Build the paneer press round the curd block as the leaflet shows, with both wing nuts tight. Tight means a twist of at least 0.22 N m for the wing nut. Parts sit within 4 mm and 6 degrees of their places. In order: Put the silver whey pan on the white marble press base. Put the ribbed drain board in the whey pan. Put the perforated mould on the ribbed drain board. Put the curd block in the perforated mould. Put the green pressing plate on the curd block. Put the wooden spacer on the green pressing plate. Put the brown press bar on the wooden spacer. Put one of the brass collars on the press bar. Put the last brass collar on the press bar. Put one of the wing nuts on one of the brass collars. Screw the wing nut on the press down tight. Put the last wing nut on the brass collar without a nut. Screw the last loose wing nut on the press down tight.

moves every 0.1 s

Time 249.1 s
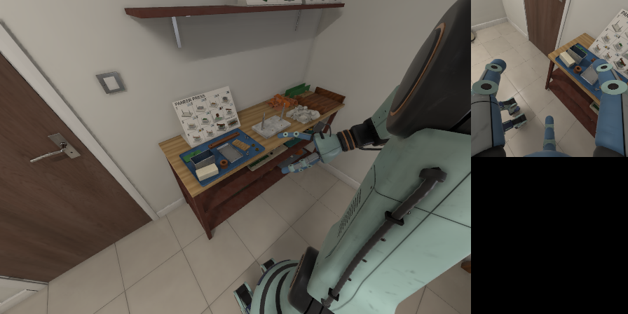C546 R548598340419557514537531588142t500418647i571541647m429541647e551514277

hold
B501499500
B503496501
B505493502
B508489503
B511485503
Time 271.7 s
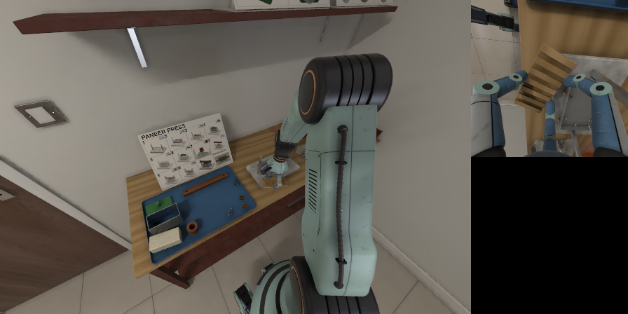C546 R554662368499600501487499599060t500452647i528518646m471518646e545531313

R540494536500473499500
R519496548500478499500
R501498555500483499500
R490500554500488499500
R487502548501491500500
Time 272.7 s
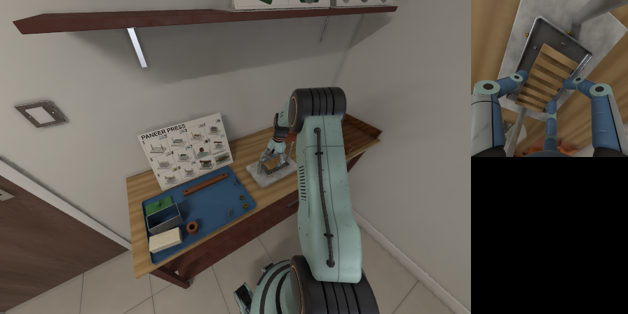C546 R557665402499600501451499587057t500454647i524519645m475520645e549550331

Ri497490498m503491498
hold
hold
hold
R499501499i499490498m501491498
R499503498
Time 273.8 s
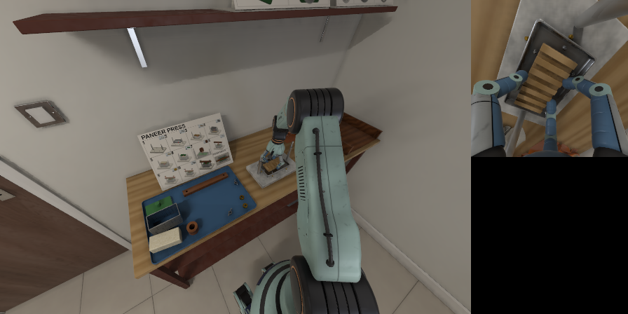C546 R556668401500600500451500587057t500453647i524518645m475519645e548551332

R500504500
hold
R500500501
Ri501490498m499490499
R500500500
Rt500501500i506504501m494504501
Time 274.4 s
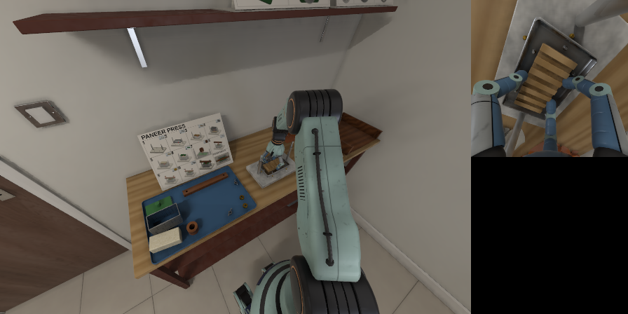C546 R556669401500600500451500587057t500453647i524518645m474518645e548552333

Rt500501500i507504502m493505502
Rt500501500i507504502
Ri507504501m493504501
Ri506503500m495503500
Ri506502500m495502500
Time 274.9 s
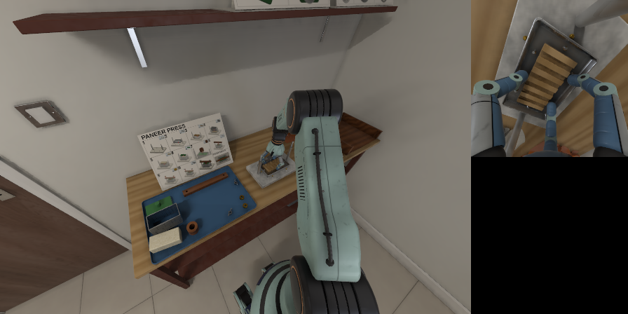C546 R556669401500600500451500587071t500453647i533524646m465525647e548552333

Ri505502500m495502499
Ri506502500m496501499
Ri506502500m496500499
Ri506502500m495500499
Ri507503500m494501499
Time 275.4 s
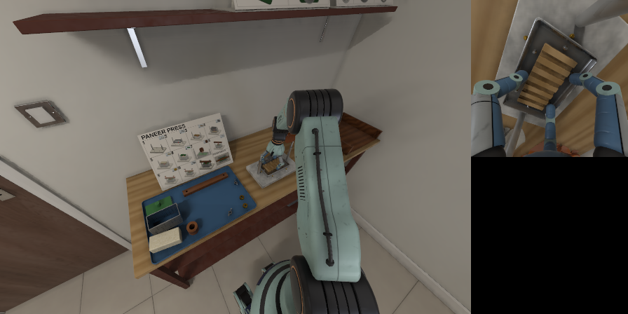C546 R556669401500600500451500587074t500453647i536524646m462524645e548552332

Ri507504501m493503500
Ri507504500m493505500
Ri507505500m497503500
R499494500i504498501m504496502
R498482501
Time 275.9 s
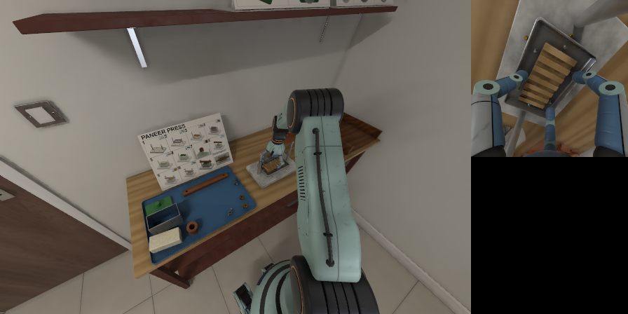C546 R556666401500600500451500587081t500453647i541525646m457526646e548551332

R489475507
R474474516i499499500
R460479525500500500500
R451489529501500500500i499500500
R445495519505500502500
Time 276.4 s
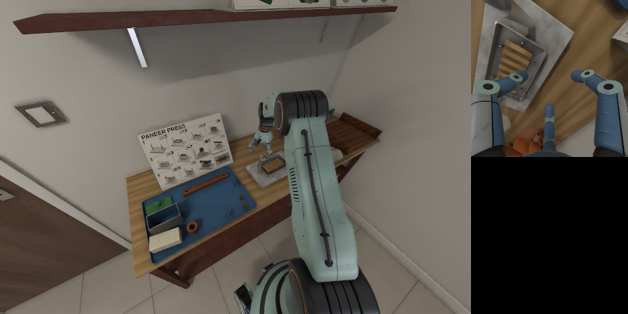C546 R540656410500600501451500587077t500453647i541523647m460523647e541553333

R441495503509500504500
R443493484513500505500
R447493469517500506500
R451493459517500507500
R455495456515500508500
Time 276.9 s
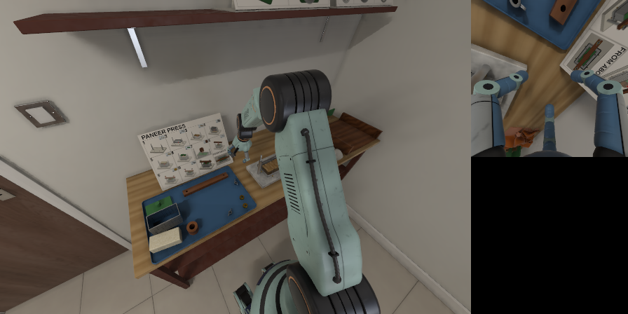C546 R507653399490595528452471583077t500453647i540523647m460523647e530538319

R456496456512500507500
R455497457508499506500
R455498457504499505500
R455498458501499505500
R454499458498499504500
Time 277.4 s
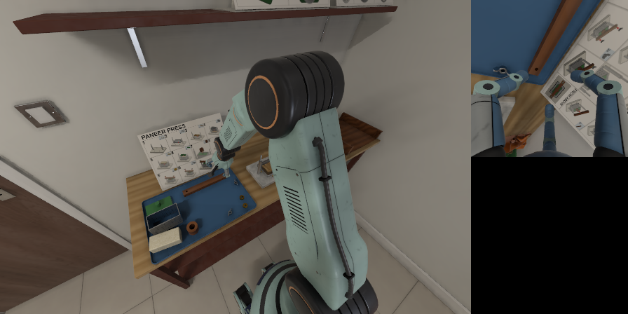C546 R482651376480590538455457578077t500453647i540523647m460523647e523528303

R455500457496499503500
R453500456495499502500
R453500457494499500500
R453501458492500498500
R453502458490500496500
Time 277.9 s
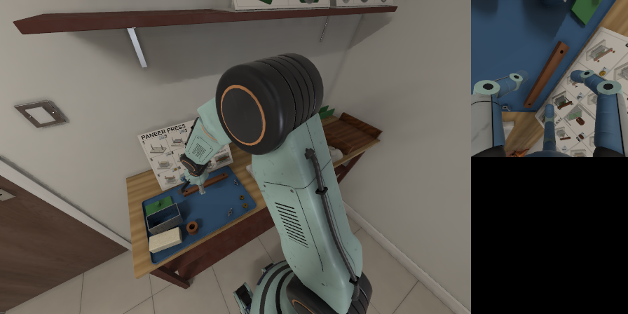C546 R456651352480594528455466582077t500453647i540523647m460523647e513527295

R453502458489500494500
R453501458488500492500
R454501459488500491500
R456502461488500491500
R462502467489500492500
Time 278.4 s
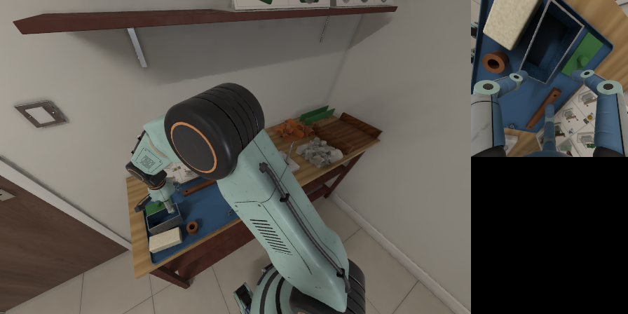C546 R434652330494599510452489587077t500453647i540523647m460523647e497535292

R472501476492500495500
R483501485495500497500
R493500494
hold
R500500500
hold
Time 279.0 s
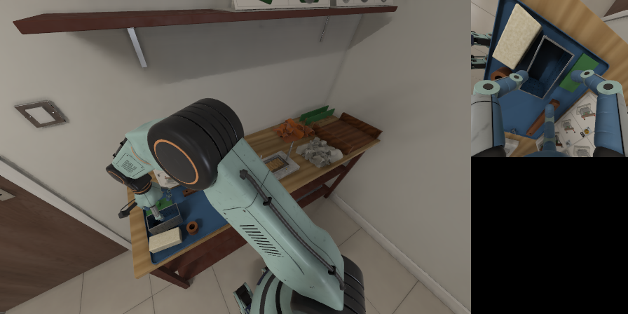C546 R426652323500600502451498587077t500453647i540523647m460523647e491540291

hold
R500505500499500500500t500494500i505503500m495503500
R499510500t500491500i508505500m491505500
R499513500
R500513500
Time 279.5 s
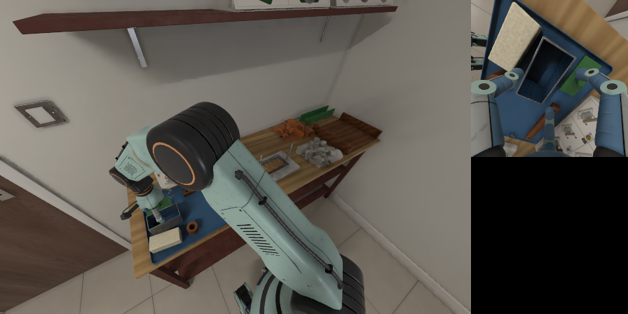C546 R425657323500600501451499587093t500445647i547527647m453527647e489542292

R500514500
R499515500499500501500
R500518500
R500519500
R500515500
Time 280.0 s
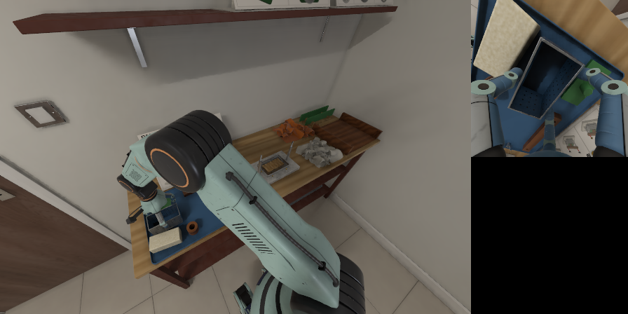C546 R425666323499600500451500587095t500445647i548528647m452528647e486546294

R500510500
hold
hold
hold
R500500500t500512500i490494500m510494500
hold
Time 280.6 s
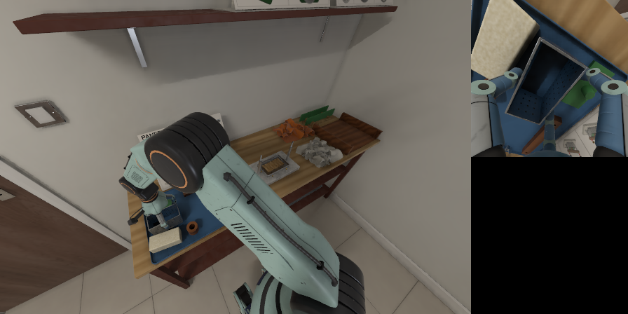C546 R425668323499600500451500587095t500445647i548528647m452528647e485548294

Rt500499500i490494500m510494500
Rt500502500i498498500m501498500
Rt500509499i493493499m507494499
Rt500518497i488491497m512491497
Rt500519497i486489497m514489497
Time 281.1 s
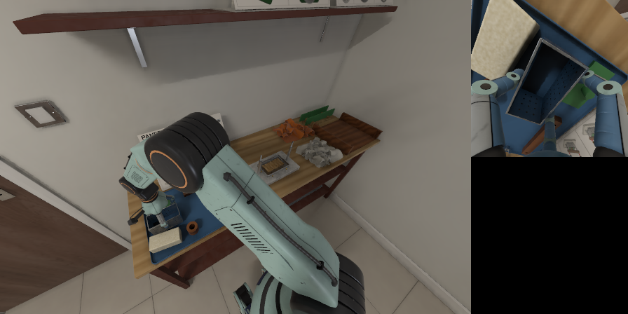C546 R425668323499600500451500587079t500449647i539524646m461524647e485548294

Rt500521496i485487496m514487496
Rt500520497i489486497m512486497
Rt500519497m510486497
Ri491485497m509486497
hold
Ri492485497m508485497
R501494500
R502484502i493485497m507485497
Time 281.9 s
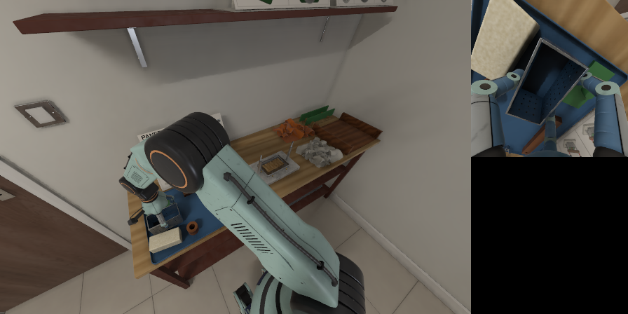C546 R425667323499600500451500587075t500449646i535523646m464523646e486547294

R511478510
R526481524i494484497m506485497
R538487535
R544492541
R547494543i495485497m504485497
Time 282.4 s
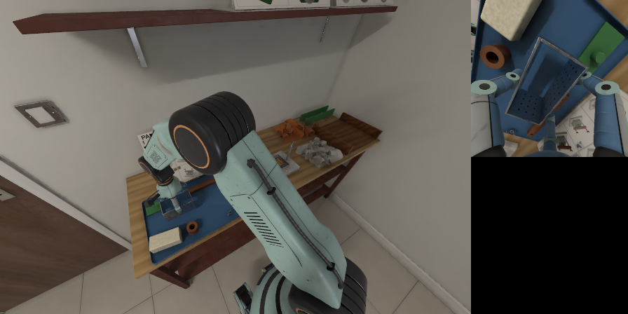C546 R441659337499600500451499587075t500448646i536522646m464522646e497540299

R546495542
R546495543
R546495543
R547495543
R547495544
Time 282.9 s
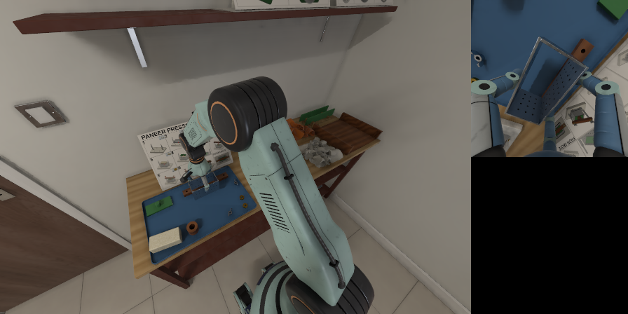C546 R466656361499600500451500587075t500448646i535522646m464522646e509538308

R546495543
R547495543
R546495543
R546495544
R546495544
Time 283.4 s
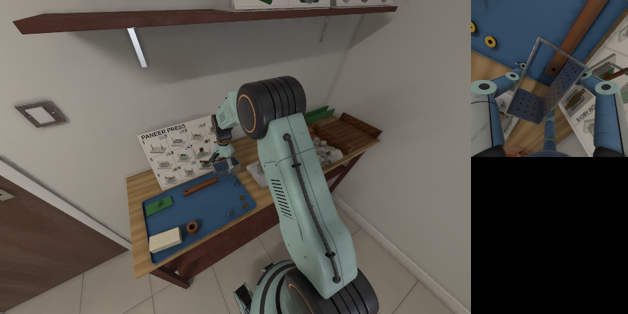C546 R492653385499600500451500587075t500448646i535522646m464522646e520541318

R547495544
R546495543
R547495542
R549495537501499500500
R554496530
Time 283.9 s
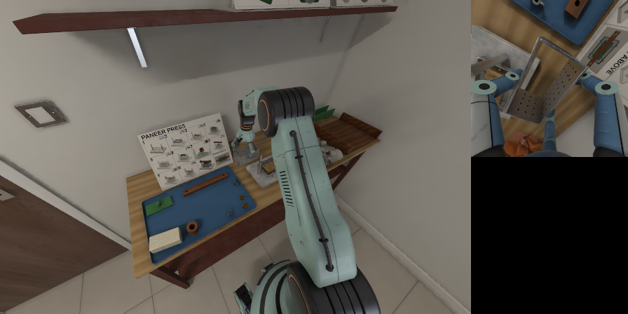C546 R519651408499600500451500587075t500447646i535522646m464522646e532551330

R557497516
R559498497
R557498481
R552499471
R539505474
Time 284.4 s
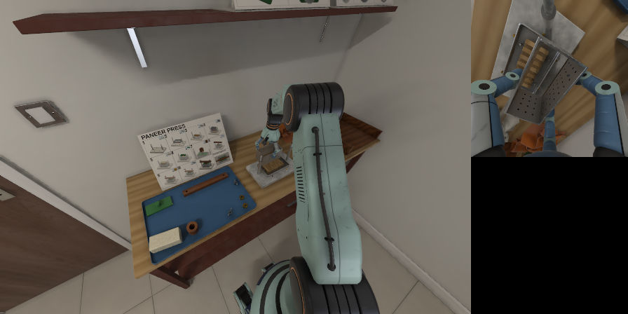C546 R550650405499600501450498587075t500447646i535522646m464522646e546546328

R523514484
R510515493
hold
hold
R500499500
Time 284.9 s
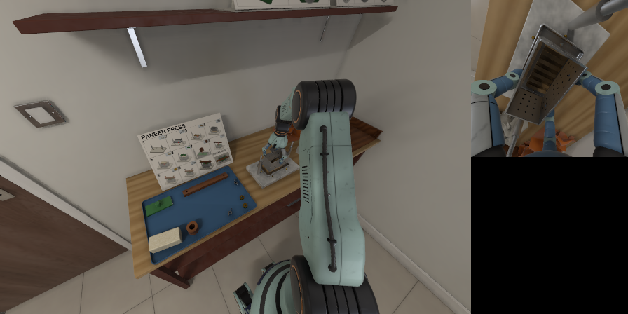C546 R556655400499600501450499587075t500447646i535521646m464522646e549545327

hold
hold
hold
hold
R498500501499500498500
R496500502498500496500
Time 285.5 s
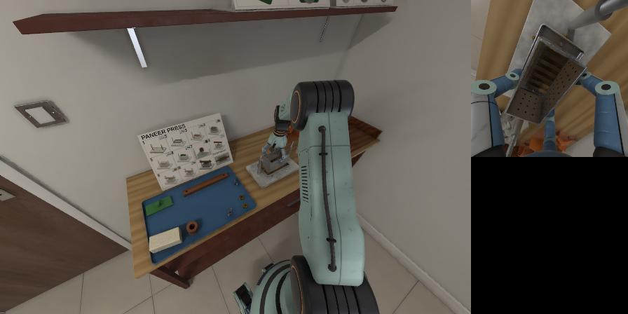C546 R556655401501600500450501587075t500447646i535522646m464522646e548545328

R495501503498500496500
R495501503498500496500
R495501502498499496500
R495501502499499496500
R497503501
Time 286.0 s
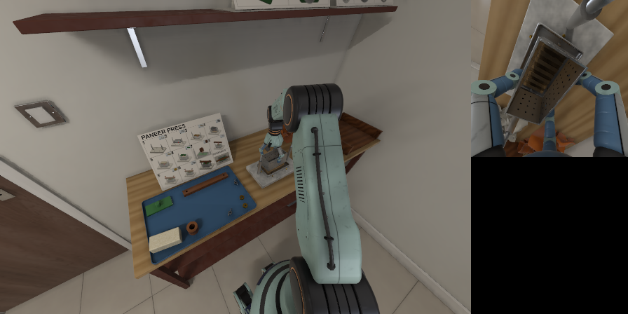C546 R553656402508600497450507586075t500447646i535522646m464522646e545548329

R499504500
R501503500
R502501499
R502500499
R502499499
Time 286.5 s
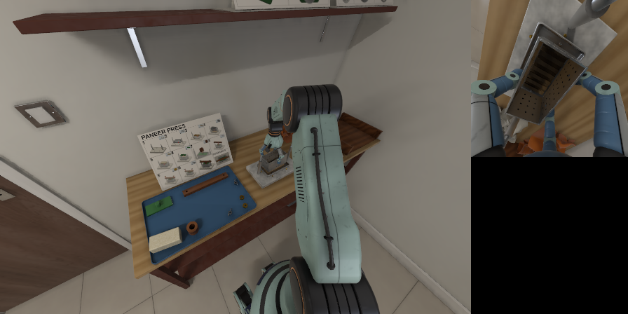C546 R554658402508600497450507586075t500447646i535522646m464522646e545548330

R503500499500500502500
R503502499501500505500
R503503499502500506500
R503502499502500505500
R502501500501501503500
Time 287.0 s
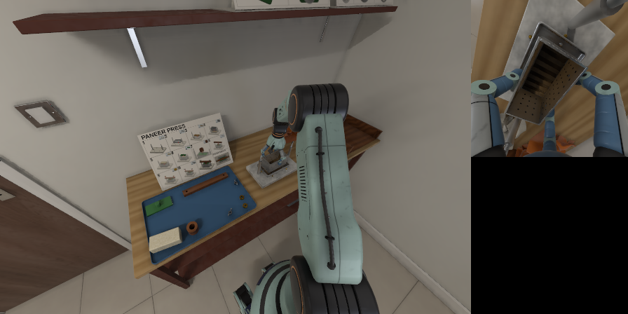C546 R555659401500600499450501586074t500447646i535521646m464522646e548548329

hold
R501502501
R501504500
R500505500
R500499500
